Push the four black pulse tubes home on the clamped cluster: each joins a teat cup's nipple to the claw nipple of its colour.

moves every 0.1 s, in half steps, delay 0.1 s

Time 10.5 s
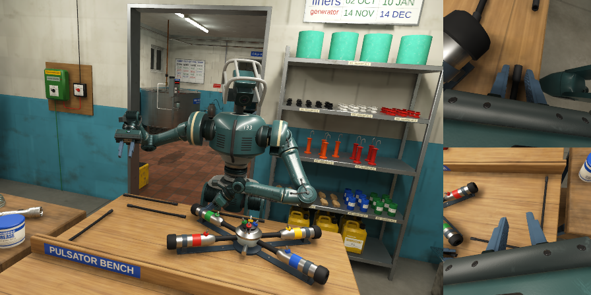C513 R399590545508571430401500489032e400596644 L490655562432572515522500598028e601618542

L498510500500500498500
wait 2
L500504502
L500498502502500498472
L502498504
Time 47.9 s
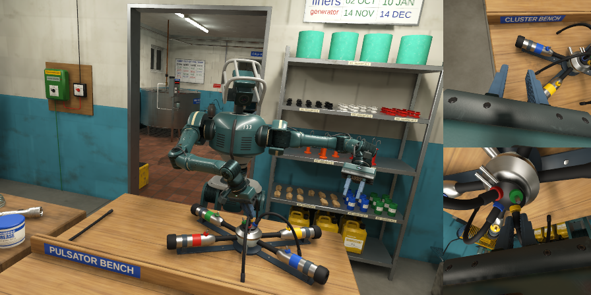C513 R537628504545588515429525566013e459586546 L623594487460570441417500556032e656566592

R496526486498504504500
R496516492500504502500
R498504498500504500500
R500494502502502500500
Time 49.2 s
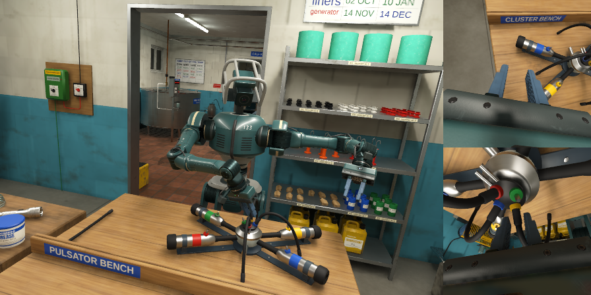C513 R537627504546587516430525567024e457586546 L623594486460571442417500556032e656566592

R480494494
R460484486500500500504
R434482478498500502500
R414488476496498502500
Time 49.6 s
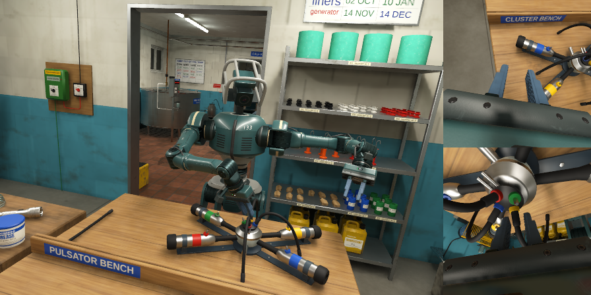C513 R533625503546587516430525567025e455585546 L623594486460571442417500556032e656566592

R400498478490496506500
R392506482482496510500
R390514484476496512500
R390518486474494514500
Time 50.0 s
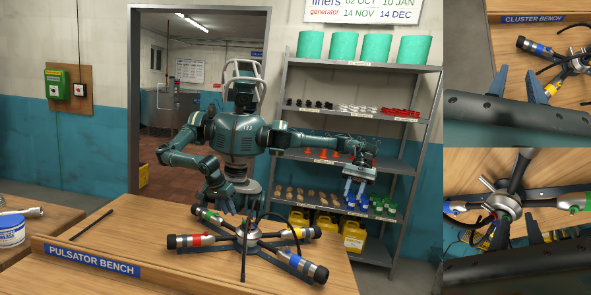C513 R513624498542590510428527564028e442584549 L623594486460571442417500556032e656566592

R390520490476494516500
R390518490476494516500
R390516492476494516500
R390514494476494514500
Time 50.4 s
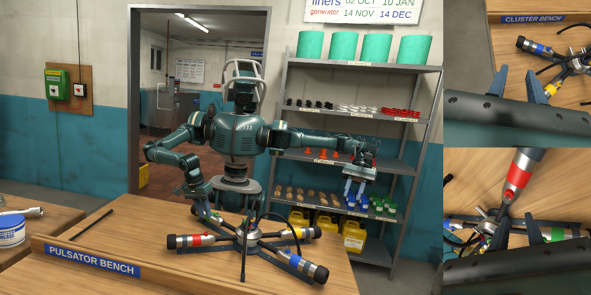C513 R490628495532594494422530555028e426583557 L623594486460571442417500556032e656566592

R390512494476494516500
R388510494476494516500
R390508494476494516500
R388508494478494518500
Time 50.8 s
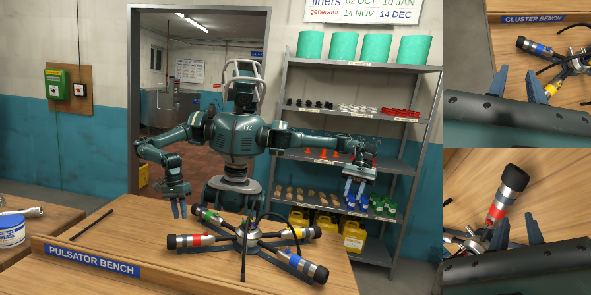C513 R467631493523595479417530546028e413583568 L623594486460571442417500556032e656566592

R390506494478494518500
R388506494478494518500
R388506494476494518500
R388504494476494518500
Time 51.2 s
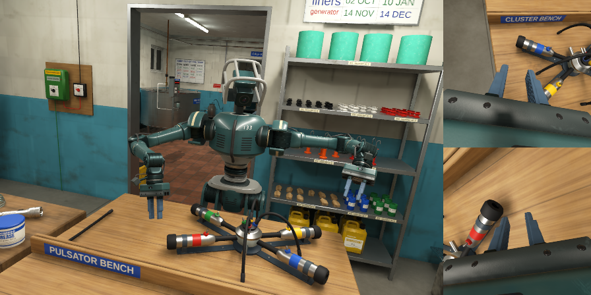C513 R443632492512592464411527537028e403582579 L623594486460571442417500556032e656566592

R388504496478494518500
R388504496478494520500
R390506496478496520500
R390506496480496520500
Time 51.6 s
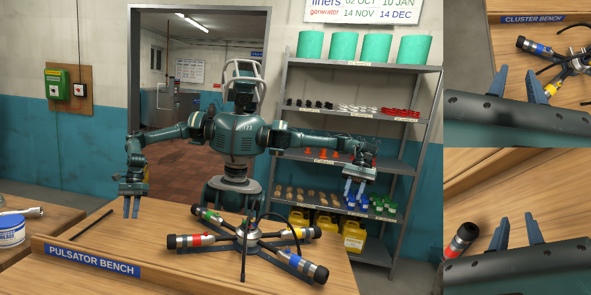C513 R419633491503586449406520529028e397582591 L623594486460571442417500556032e656566592

R388506494480496520500
R390508494478496520500
R390514494478496520500
R392518492480496520500
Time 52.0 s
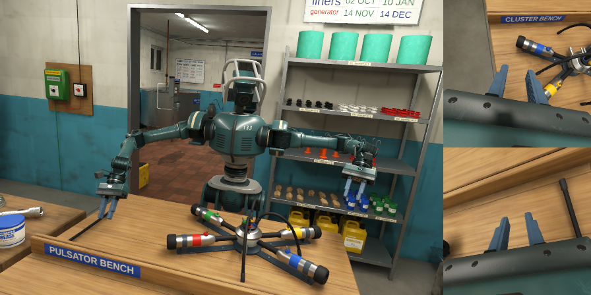C513 R396635489493577436403510523028e394582599 L623594486460571442417500556032e656566592

R400524490484498518500
R412528488488498514500
R436530486492498508500
R460530486
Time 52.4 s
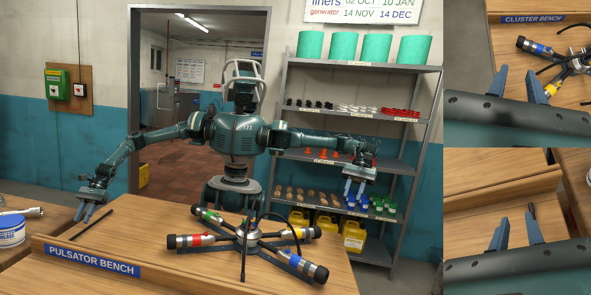C513 R375639487486567427402501520028e395585599 L623594486460571442417500556032e656566592

R480528488
R492522492
R498512494e504498488
hold
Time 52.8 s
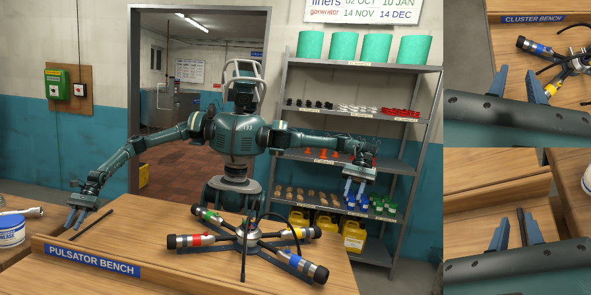C513 R369645485485566426402500520028e397588595 L623594486460571442417500556032e656566592

hold
hold
R496516490500502500500
R492530480
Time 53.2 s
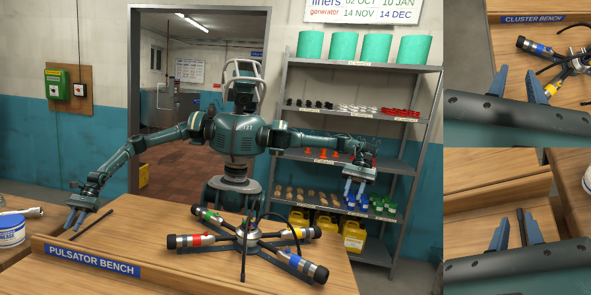C513 R369645484485566426402500520028e398587594 L623594486460571442417500556032e656566592

R492540474500502500500
R492540476500504500500
R494534482
R496524488
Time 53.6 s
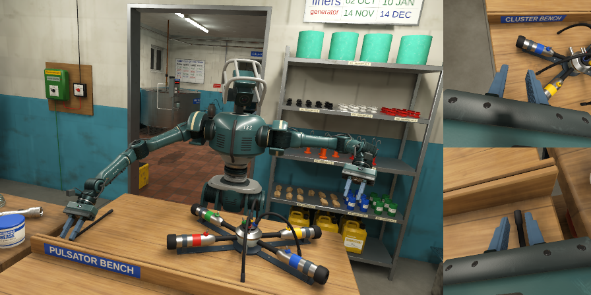C513 R367653480483566426402500522028e403592586 L623594486460571442417500556032e656566592

R498514496
hold
R500502500
hold
hold
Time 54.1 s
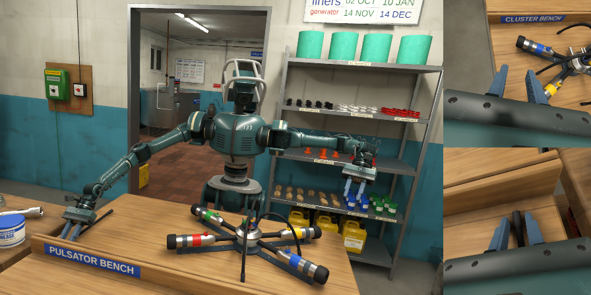C513 R367656478483565426403500523028e406594583 L623594486460571442417500556032e656566592

R500506500
R500508500
R500510500
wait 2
R500504500
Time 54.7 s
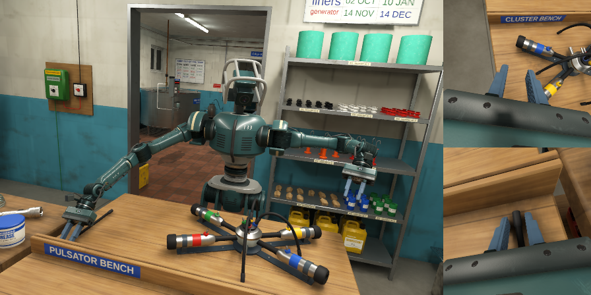C513 R367656478483565426403500523028e406595583 L623594486460571442417500556032e656566592

R500502500502500498472
R500500500
hold
hold
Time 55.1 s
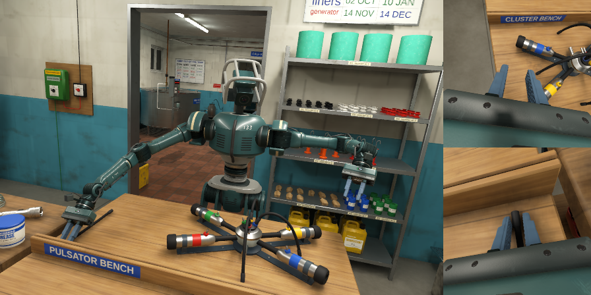C513 R366656478483566427403500523016e406594583 L623594486460571442417500556032e656566592

hold
hold
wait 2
R504478508
R512456518500498502500
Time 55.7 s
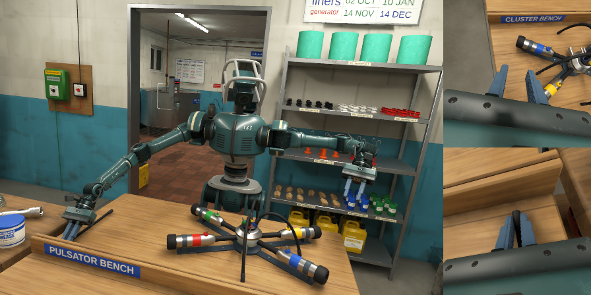C513 R367656478483566427403500523013e406594583 L623594486460571442417500556032e656566592

R530436528502496506500
R550432532506492510500
R568436528510484516500
R578444522514478522500
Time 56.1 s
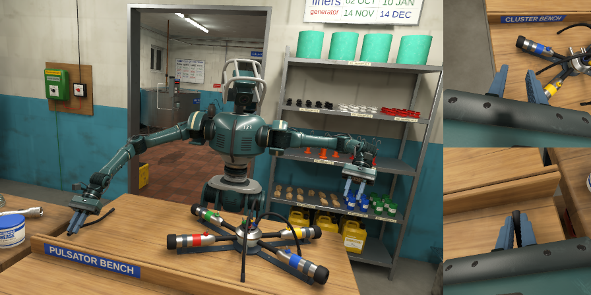C513 R373644483483566427402496520013e397586593 L623594486460571442417500556032e656566592

R584454516516476526500
R586462512516476526500
R590468510516476526500
R590470508516476524500
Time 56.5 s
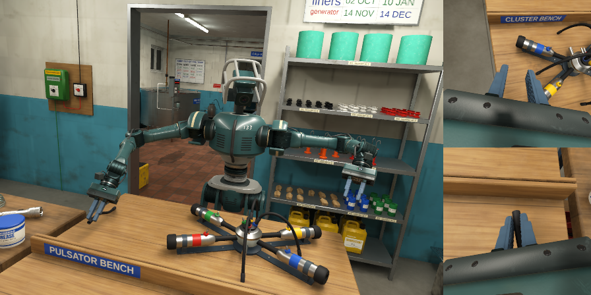C513 R390635487482571431403477502013e394580598 L623594486460571442417500556032e656566592

R592472508516474524500
R592476508518474524500
R592478506518474524500
R592478506516474522500
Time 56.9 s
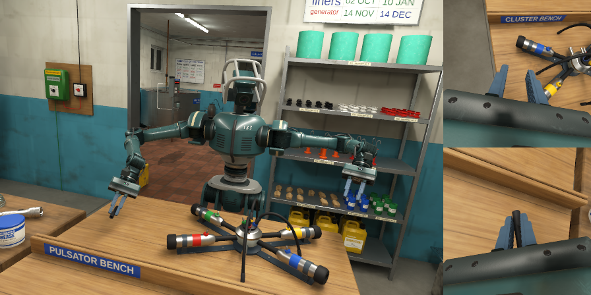C513 R409629490481575437410461481013e395578595 L623594486460571442417500556032e656566592

R592476508516472522500e514486460
R592478508518472522500e520482450
R594478508518472520500e524482446
R594480508516474520500
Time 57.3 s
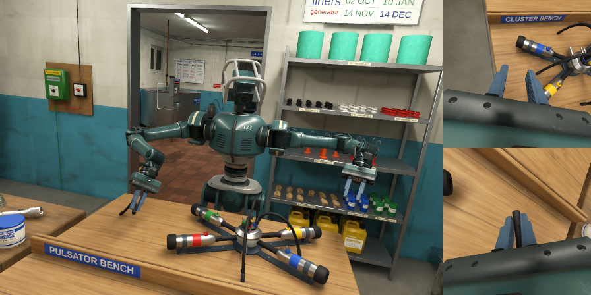C513 R429624491480579442424450459013e398576586 L623594486460571442417500556032e656566592

R592480508516472520500
R592480508518472520500
R594480508518472520500
R594482508518470518500
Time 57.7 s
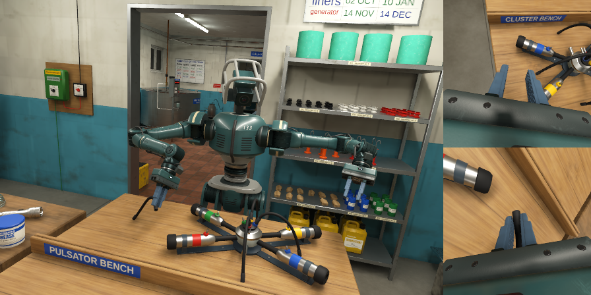C513 R448619493479583447442446439013e405573574 L623594486460571442417500556032e656566592

R594484508518470518500
R592486508518470518500
R594486508518470518500
R594488508516470516500
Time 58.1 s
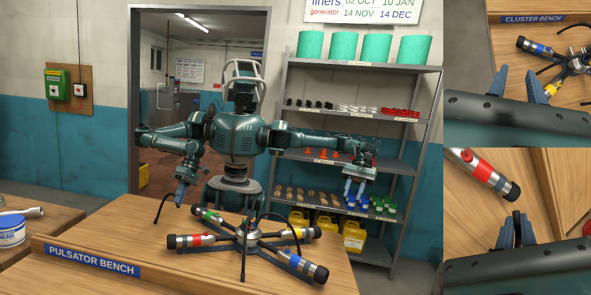C513 R468616495478586454465449422013e417569561 L623594486460571442417500556032e656566592

R594490508516470514500
R594492508518470514500
R594494508518470516500
R596496508518468514500
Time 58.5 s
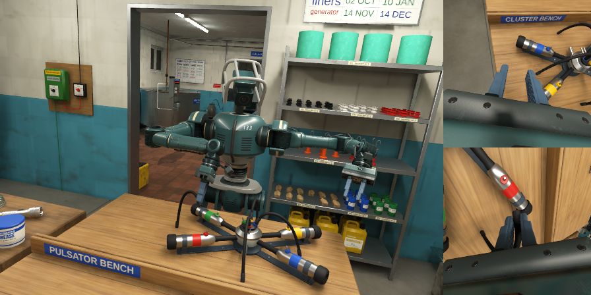C513 R488614497478589460489457411013e432565551 L623594486460571442417500556032e656566592

R594502508516468514500
R594506508516468512500
R592514506516472512500
R586520504514478508500
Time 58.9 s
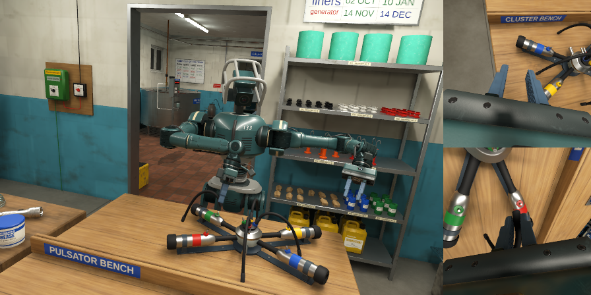C513 R508614499477591466514468406013e450563545 L623594486460571442417500556032e656566592

R570526502508486504500
R552528500502492502500
R534526500
R520520500
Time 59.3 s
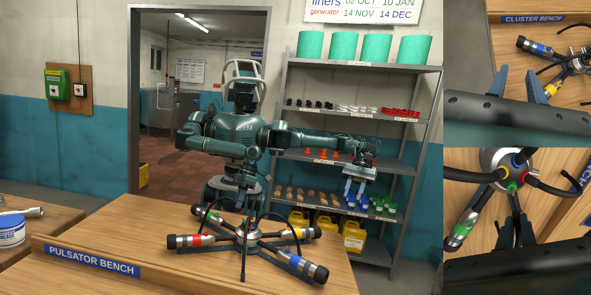C513 R523619499476592469527476407013e465565543 L623594486460571442417500556032e656566592

R508512498
R502504498
R500500500
hold
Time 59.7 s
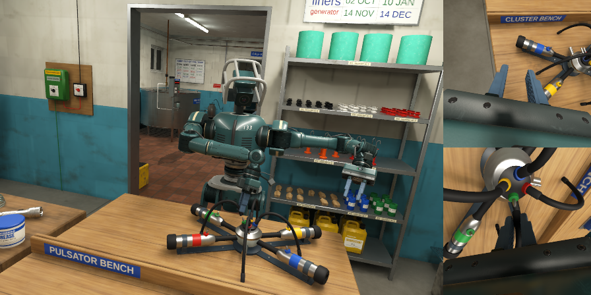C513 R526622499477592469527475407013e468566543 L623594486460571442417500556032e656566592

R500500500
R502506500
R504512498
R506514498
R506512498
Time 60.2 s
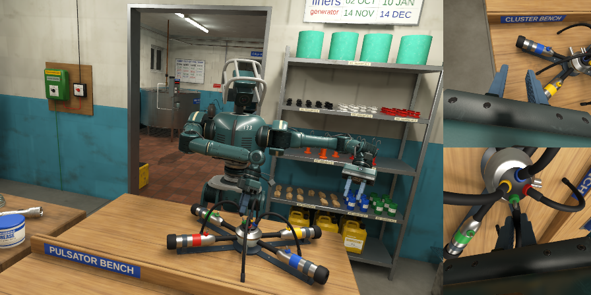C513 R526623499477592469527475407013e469567543 L623594486460571442417500556032e656566592

R506512500
R506512498
R508514498502500498500
R508516498
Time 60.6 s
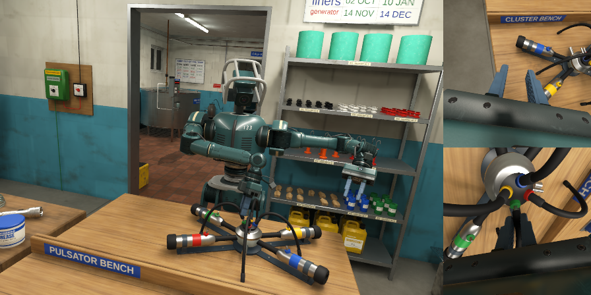C513 R527625499476592469527475407013e470568543 L623594486460571442417500556032e656566592

R508516498
hold
hold
R510520498502498496500
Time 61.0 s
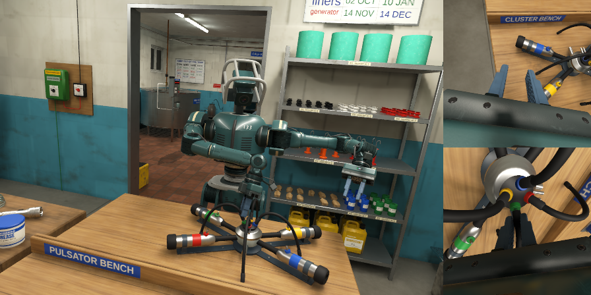C513 R528626499476592469526476407013e471569543 L623594486460571442417500556032e656566592

R516532496
R518538496502496494500
R518540496502496492500
R518536496
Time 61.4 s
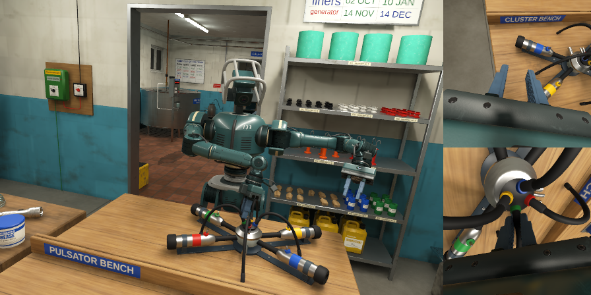C513 R528628499476592469527475407013e472570543 L623594487460570441417500556032e656566592

R516536496
R512526498504498494500
R506516500504498496500
R502504500502498498500
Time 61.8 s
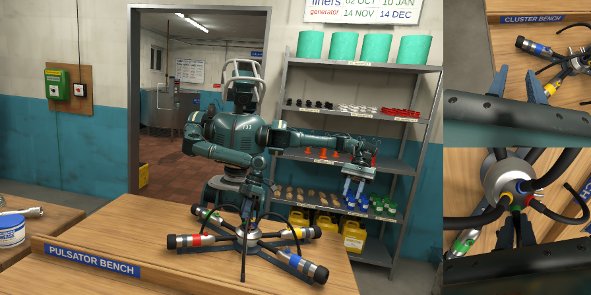C513 R528628498476592468527475407013e472570543 L623594487460571441417500556032e656566592

R498494502500500500500
R496492502
hold
R498492502500500502500
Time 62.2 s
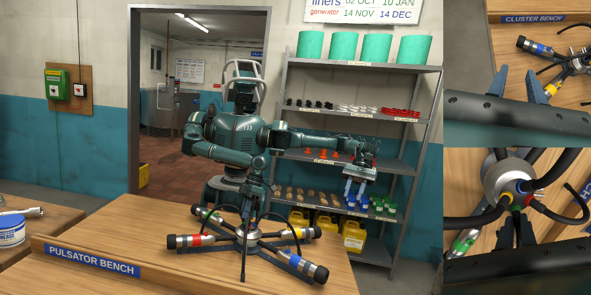C513 R528628498476592469527475407013e471569543 L623594486460571442417500556032e656566592

hold
hold
R496492502500500502511
hold
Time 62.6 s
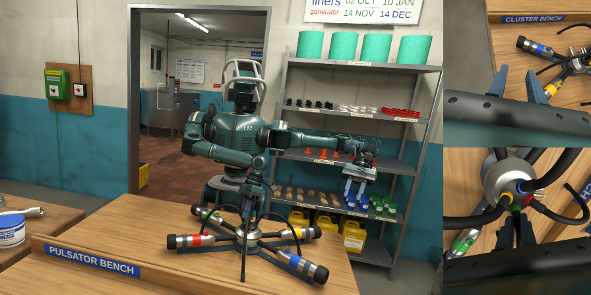C513 R528628498476592469527475407013e472569543 L623594486460571442417500556032e656566592

hold
hold
R500498500
R490482506
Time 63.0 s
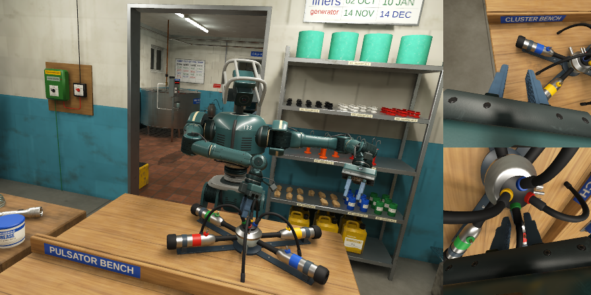C513 R528627499476592469527476407024e471569543 L623594486460571442417500556032e656566592

R478462510500500498508
R464446514500502494500
R454442516502506488500
R448450514502510478500
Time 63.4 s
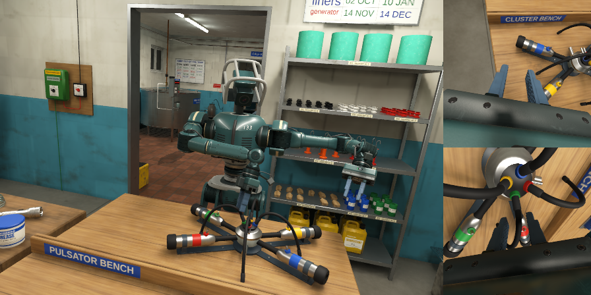C513 R524620501477592469526475407032e465565543 L623594486460571442417500556032e656566592

R444464510504512470500
R440482508506512466500
R438498506506512466500
R440514508506514466500
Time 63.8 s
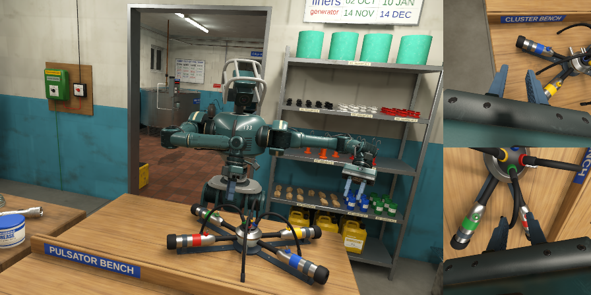C513 R512612503494596473514474405032e446564546 L623594486460571442417500556032e656566592

R442522510508514466500
R444530512508512466500
R446534512508512468500
R448538512510514468500
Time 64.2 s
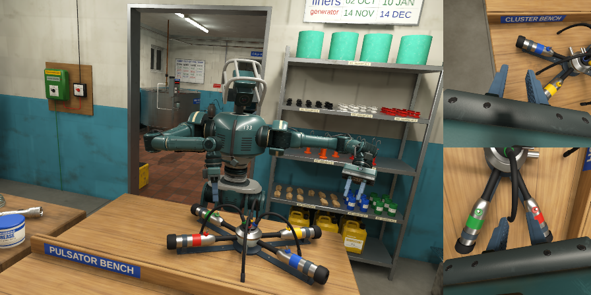C513 R500616505515596477498477403032e427573554 L623594486460571442417500556032e656566592

R450540514512512468500
R454544514512512468500
R458548512512512468500
R466550510512512470500
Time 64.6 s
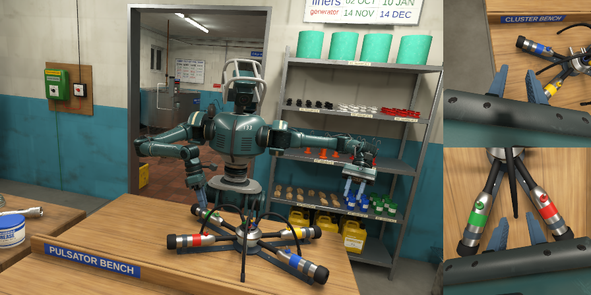C513 R489624508536592482485487402032e414582567 L623594486460571442417500556032e656566592

R474550508512510474500
R486548506508506482500
R494548502504502490500
R500540500502500496500
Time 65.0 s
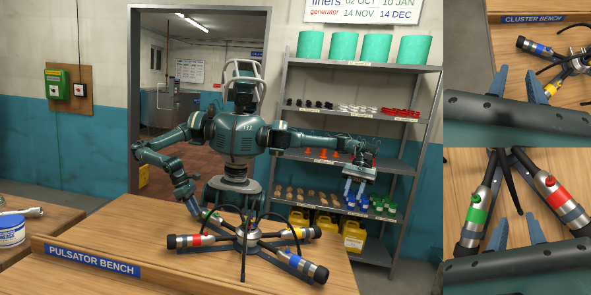C513 R484634510551585487476499403032e409590576 L623594486460571442417500556032e656566592

R502530500
R502516500
hold
hold
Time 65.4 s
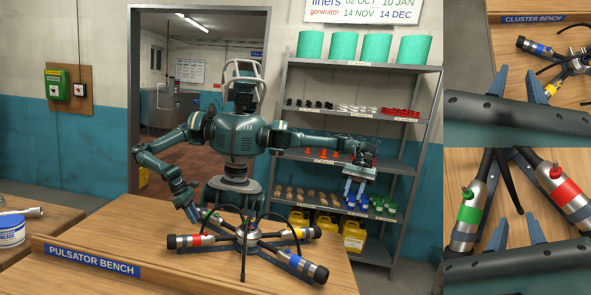C513 R484641510553584487476500403032e409593576 L623594486460571442417500556032e656566592

R508512496498500500500
R516526492496500500500
R522538490494500500500
R522542490494502502500
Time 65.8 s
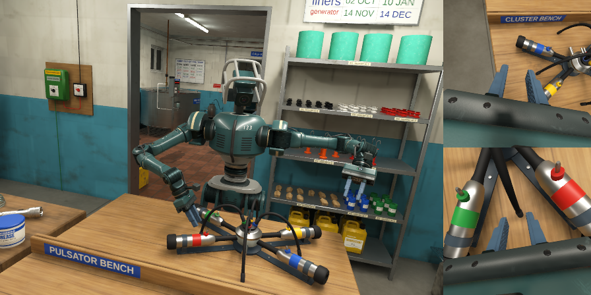C513 R486644508553584486476498403032e411594576 L623594486460571442417500556032e656566592

R520540490494502502500
R518534492
R512526494
R510518496
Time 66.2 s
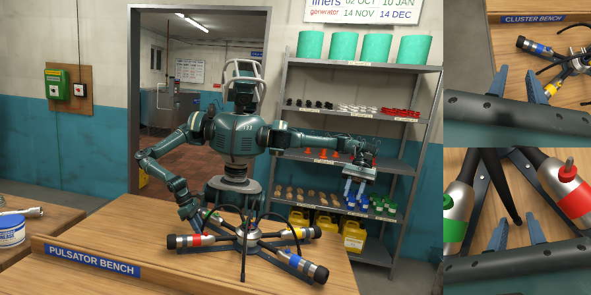C513 R490652507552584483476495403032e414598575 L623594486460571442417500556032e656566592

R504510498
R502504500
hold
R500500502500500500468
hold
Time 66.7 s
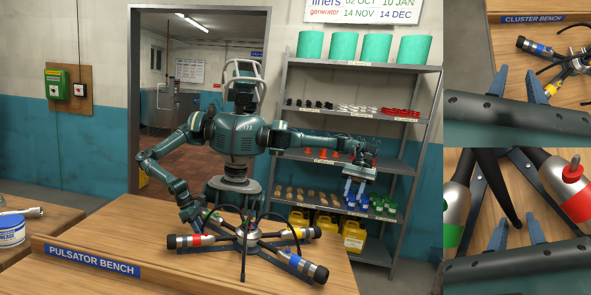C513 R491654506552584483476495403032e415600574 L623594486460571442417500556032e656566592

R500500500
hold
hold
hold
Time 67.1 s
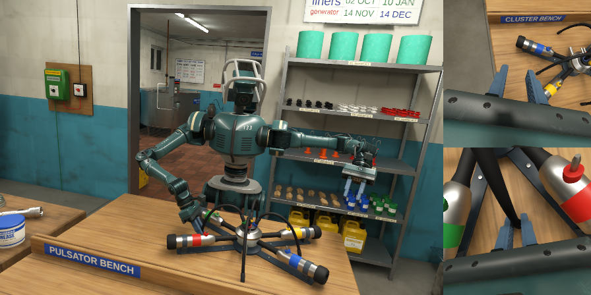C513 R491654507552584483476495403014e415600574 L623594486460571442417500556032e656566592

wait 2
R504478502
R510454504502498500500
R524434512510494502500
R540426520520488504500
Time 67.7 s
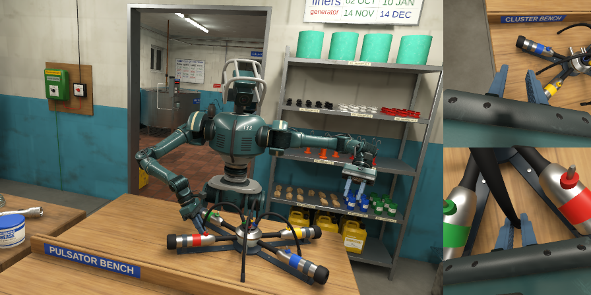C513 R492650507552584483476495403014e415598573 L623594486460571442417500556032e656566592

R558426530528484504500
R570434536530482504500
R570448540528482504500
R560462538524486504500
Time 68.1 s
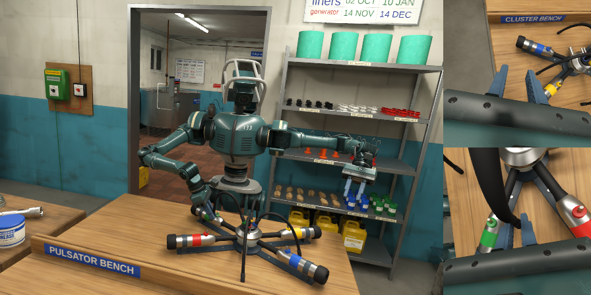C513 R503635513550586503486512402014e421591563 L623594486460571442417500556032e656566592

R536482528516492502500
R516496518
R502506512
R498508508
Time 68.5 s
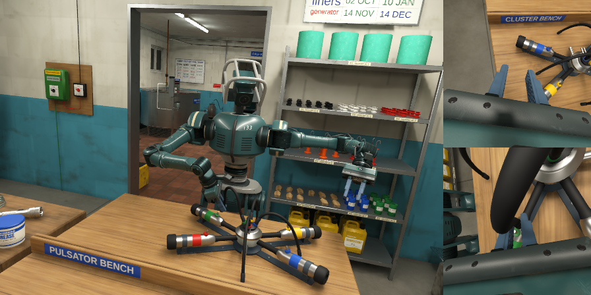C513 R511630519548586517492524403014e428589558 L623594486460571442417500556032e656566592

R498506504
hold
hold
hold
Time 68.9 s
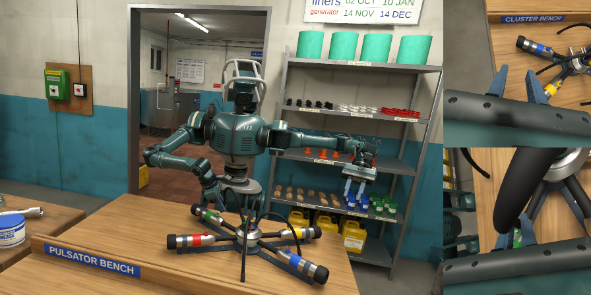C513 R511631520548586517492523403014e427590559 L623594486460571442417500556032e656566592

R490504510
R482510520
R484510516
R494508508
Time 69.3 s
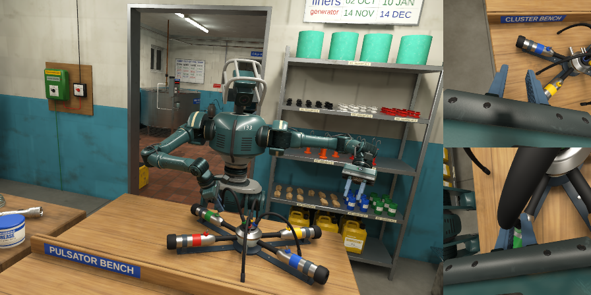C513 R508632523548586517492523403014e425591560 L623594486460571442417500556032e656566592

R498508502
R498510502
R496512504
R496512504
